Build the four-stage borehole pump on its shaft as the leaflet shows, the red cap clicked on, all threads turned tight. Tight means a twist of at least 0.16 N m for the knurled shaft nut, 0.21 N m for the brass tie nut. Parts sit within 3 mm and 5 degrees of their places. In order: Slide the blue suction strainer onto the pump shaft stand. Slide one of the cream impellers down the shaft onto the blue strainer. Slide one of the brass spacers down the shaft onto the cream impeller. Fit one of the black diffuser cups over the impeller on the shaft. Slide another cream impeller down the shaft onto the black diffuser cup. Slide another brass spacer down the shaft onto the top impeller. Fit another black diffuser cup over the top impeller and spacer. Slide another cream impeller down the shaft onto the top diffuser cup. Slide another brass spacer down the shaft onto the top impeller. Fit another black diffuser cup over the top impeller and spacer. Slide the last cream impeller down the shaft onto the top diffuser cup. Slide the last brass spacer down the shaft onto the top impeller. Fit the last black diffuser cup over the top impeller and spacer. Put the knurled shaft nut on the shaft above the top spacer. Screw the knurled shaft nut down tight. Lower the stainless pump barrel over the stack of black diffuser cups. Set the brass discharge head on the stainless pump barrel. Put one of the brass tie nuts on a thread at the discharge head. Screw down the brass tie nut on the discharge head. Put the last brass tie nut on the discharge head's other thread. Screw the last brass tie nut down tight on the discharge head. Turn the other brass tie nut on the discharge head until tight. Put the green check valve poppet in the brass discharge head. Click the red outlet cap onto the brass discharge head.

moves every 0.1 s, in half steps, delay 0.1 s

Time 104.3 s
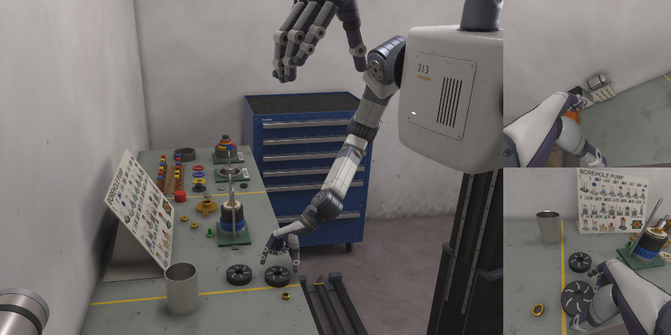C522 R520684508481587454408500538059t515496625i515597626m506543574r490541566l478539560e592605583 L525521386500600500592500539096t515512623i521394624m504394625r487393622l472396602e605511348

hold
hold
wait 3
R500512500
R502522501t500504500i500496500
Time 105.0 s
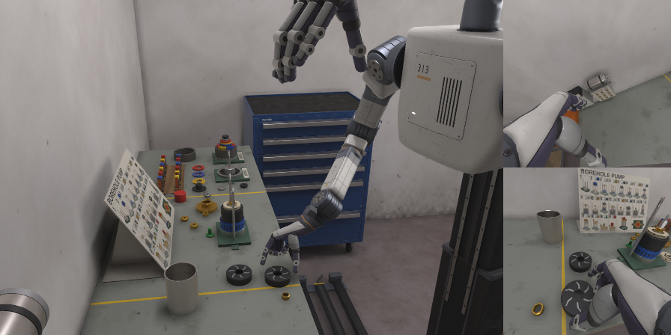C522 R520685508481587454408500538059t515496625i515597626m506543574r490541566l478539560e592605583 L525521386500600500592500539096t515512623i521394624m504394625r487393622l472396602e605511348

R502526501
R500524500
R500516500t500504500i500497500
Rt500499500i500501500
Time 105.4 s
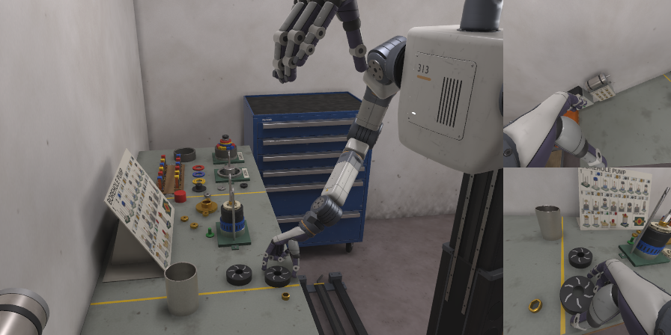C522 R520690508481587454408500538052t515501625i516593626m506543574r490541566l478539560e593607580 L525521386500600500592500539096t515512623i521394624m504394625r487393622l472396602e605511348

Rt500506500i500494500m500500499r500500499l500500499
Rt500503500i500497500m500500501r500499500l501500500
hold
Rt500499500r500500501
Rt500506500i500494500m500500499r500500499l500500499
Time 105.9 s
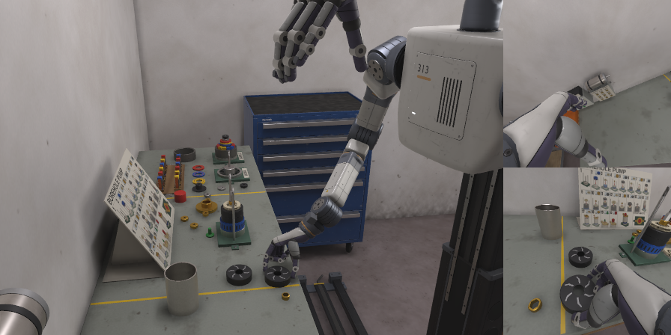C522 R521690508481587454408500538047t515504625i516589626m506543574r490540566l479539559e593607580 L525521386500600500592500539096t515512623i521394624m504394625r487393622l472396602e605511348

Rt500513500i500487500m500500497r500500497l500500497
Rt501517500i501483500
Rm500500497r500500497l501500497
Rt501518499i501483499m500500497r500500497l501501497
Rm500500497
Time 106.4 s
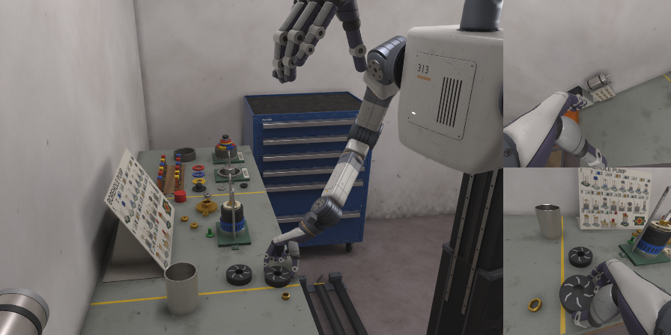C522 R521690508481587454408500538044t515506625i515587626m506543570r490540562l479539556e593607580 L525521386500600500592500539096t515512623i521394624m504394625r487393622l472396602e605511348

Rm500500497r500500497l500500498
Rm500500497l500500498
Rm500500497r500501497l500500498
R500492500
R500476500500502500500m500500497l500501499
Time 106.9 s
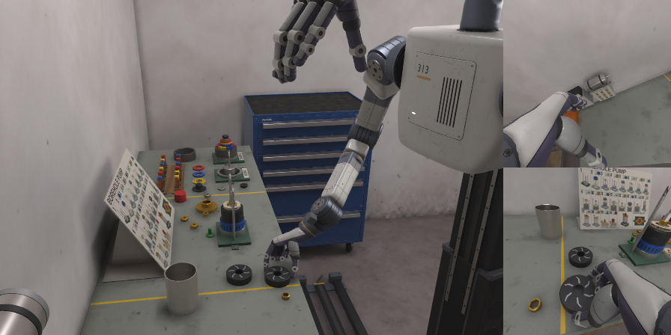C522 R521689508481587454408500538044t515506625i515587626m506543566r491541558l479540552e593607580 L525521386500600500592500539096t515512623i521394624m504394625r487393622l472396602e605511348

R499462502500506500500r499501499l500501499e495486517
R498456506500512500500e498486514
R496452520500518500500m500501499r499501499l500501499e507484516
R491448544500528500500e513480521
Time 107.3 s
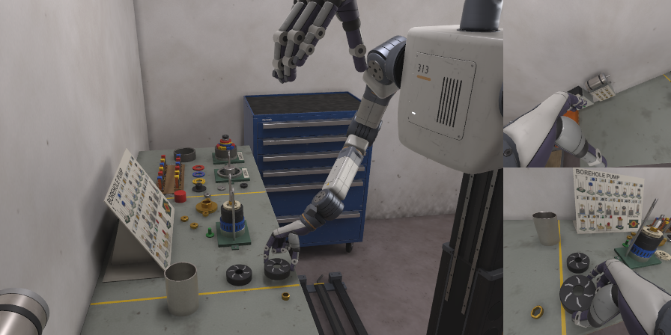C522 R520681510477587456411500545044t515506625i515587626m506544564r490541557l478541551e593604583 L525521386500600500592500539096t515512623i521394624m504394625r487393622l472396602e605511348

R486442566500536500500
R480436580500540500500t500517499m500501499r500502499
R478432590500542500500e513466531
R477434592499544502500e509466530
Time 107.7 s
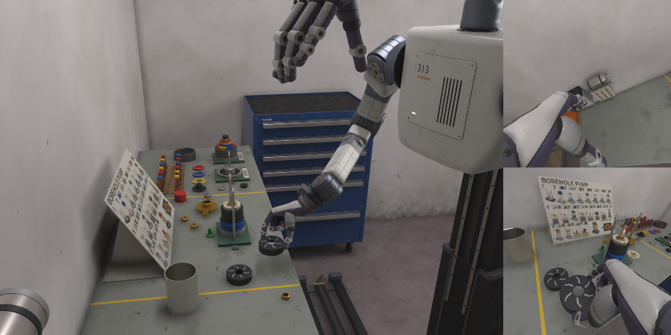C522 R516668526467587463426500567045t515506625i515587626m506545562r490543556l478542551e596598590 L525521386500600500592500539096t515512623i521394624m504394625r487393622l472396602e605511348

R477434592499544502500e508466527
R476436590500544500500e506470522
R475436592500542500500e505472519
R475436592502544501500e504478517
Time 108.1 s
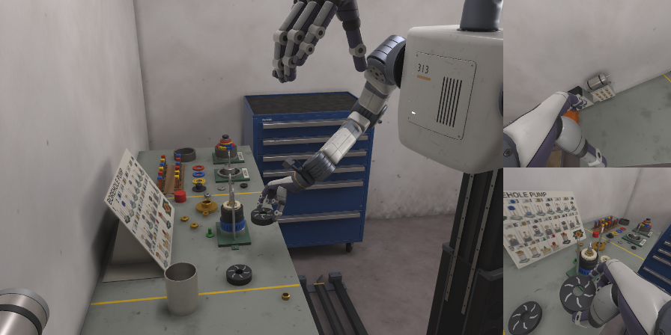C522 R511655545457586474449500586045t515506625i515587626m506545562r490543556l478542551e598591595 L525521386500600500592500539096t515512623i521394624m504394625r487393622l472396602e605511348

R475436593502544501500e501480513
R474436591500544500500e498486510
R465446581500538500500e485496505
R448460563500532500500e465510496
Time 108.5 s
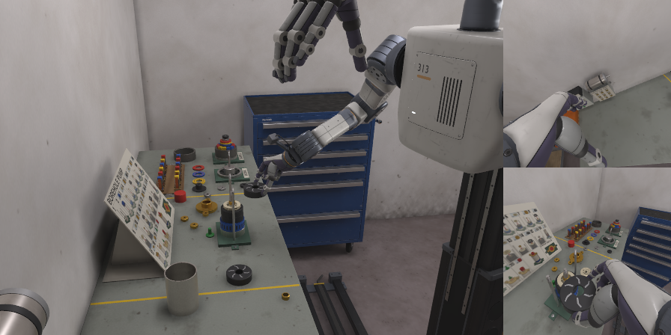C522 R505642564451586488477501597045t514506625i515587626m506545562r490543556l478542551e597588597 L525521386500600500592500539096t515512623i521394624m504394625r487393622l472396602e605511348

R430484538502522501500e443522487
R415504513e427530477
R424522497e435530473
R449530492500500500500e458524476
